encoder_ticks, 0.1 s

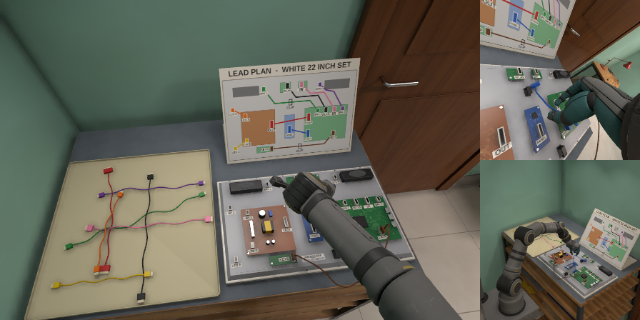R joints -23 29 -7 84 -37 62 91, 560 60 962, 0 0 -100, 54 -84 0, 8, tips 13 25 105, 13 53 105, 6 37 62. Torso joints 503. Base. Camera 255 290 1601, 58 -7 -81, -12 -99 0
1782,2375,1969,3002,1627,2758,3086,8,13,25,105,13,53,105,6,37,62,503,0,0,2048

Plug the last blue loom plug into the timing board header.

1780,2379,1968,3008,1625,2750,3094,8,12,25,105,12,53,105,6,37,62,503,0,0,2048
